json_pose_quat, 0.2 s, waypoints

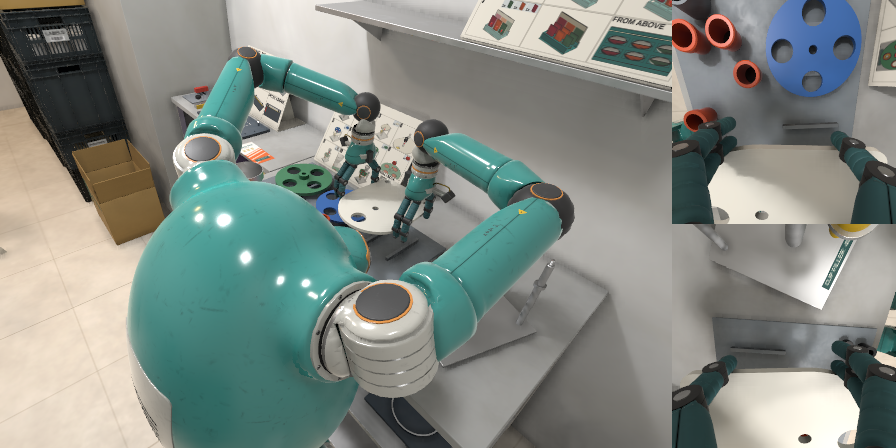R 442 36 177, 0 -2 -100, -99 -13 0, 104, tips 0 -61 146, 12 60 147, -12 60 146. L 440 244 175, -1 1 -100, 100 -9 -1, 104, tips 0 61 146, 12 -60 147, -12 -60 146. Base. Camera -203 -383 748, 53 58 -62, 76 -65 4
{"right": {"position": [0.442, 0.036, 0.177], "rotation": [0.006, 0.750, -0.661, 0.007], "gripper": 0.104, "thumb": [0.000, -0.061, 0.146], "index": [0.012, 0.060, 0.147], "middle": [-0.012, 0.060, 0.146]}, "left": {"position": [0.440, 0.244, 0.175], "rotation": [0.005, -0.739, -0.673, 0.000], "gripper": 0.104, "thumb": [0.000, 0.061, 0.146], "index": [0.012, -0.060, 0.147], "middle": [-0.012, -0.060, 0.146]}, "base": [0.000, 0.000, 0.000]}

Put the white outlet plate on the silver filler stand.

{"right": {"position": [0.441, 0.023, 0.218], "rotation": [0.003, 0.745, -0.668, 0.002], "gripper": 0.106, "thumb": [0.000, -0.064, 0.145], "middle": [-0.012, 0.059, 0.146]}, "left": {"position": [0.443, 0.219, 0.216], "rotation": [0.005, -0.748, -0.664, 0.000], "thumb": [0.000, 0.062, 0.146], "middle": [-0.012, -0.060, 0.147]}}
